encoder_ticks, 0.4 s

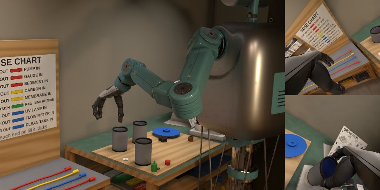R joints 37 40 -44 92 26 -67 45, 536 -283 187, -1 0 -100, 99 -13 0, 69, tips 15 5 124, 24 89 125, 6 88 125. L joints -49 40 52 137 42 -73 34, 247 500 279, 0 1 -100, -87 -50 0, 77, tips 15 -1 124, 24 -93 126, 7 -93 126. Torso joints 488. Base. Camera -934 1183 658, 80 -56 -21, -57 -82 3
2467,2506,1546,3095,2345,1288,2563,69,15,5,124,24,89,125,6,88,125,1489,2507,2635,3608,2524,1214,2439,77,15,-1,124,24,-93,126,7,-93,126,488,0,0,2048

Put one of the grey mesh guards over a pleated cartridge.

2455,2496,1542,3071,2329,1315,2564,71,15,4,124,24,90,125,6,90,125,1489,2507,2635,3608,2524,1214,2439,77,15,-1,124,24,-94,126,7,-93,126,488,0,0,2048
